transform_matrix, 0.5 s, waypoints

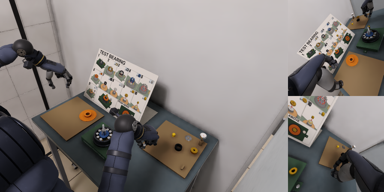R 473 -290 921, 1 0 -100, 94 -34 1, 2, tips 15 34 125, 16 59 126, 7 44 69, -10 41 61, -22 40 55. L 484 195 1014, 0 0 -100, -77 63 0, 47, tips 15 -16 125, 24 -78 126, 7 -78 125, -10 -40 66, -21 -39 59. Base. Camera 20 -510 1568, 70 37 -62, 51 -86 6
right matrix: 0.335 0.942 0.007 0.473 0.942 -0.335 -0.001 -0.290 0.002 0.007 -1.000 0.921; gripper: 0.002; thumb: 0.015 0.034 0.125; index: 0.016 0.059 0.126; middle: 0.007 0.044 0.069; ring: -0.010 0.041 0.061; little: -0.022 0.040 0.055
left matrix: -0.632 -0.775 -0.001 0.484 -0.775 0.632 0.000 0.195 0.001 0.001 -1.000 1.014; gripper: 0.047; thumb: 0.015 -0.016 0.125; index: 0.024 -0.078 0.126; middle: 0.007 -0.078 0.125; ring: -0.010 -0.040 0.066; little: -0.021 -0.039 0.059
base: 0.000 0.000 0.000

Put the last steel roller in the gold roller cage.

right matrix: 0.414 0.910 0.003 0.431 0.910 -0.414 -0.003 -0.154 -0.001 0.004 -1.000 0.942; gripper: 0.000; thumb: 0.016 0.041 0.123; index: 0.017 0.052 0.125; ring: -0.010 0.042 0.060; little: -0.021 0.040 0.055
left matrix: -0.632 -0.775 -0.001 0.484 -0.775 0.632 -0.001 0.195 0.001 0.000 -1.000 1.014; index: 0.024 -0.077 0.126; ring: -0.010 -0.041 0.066
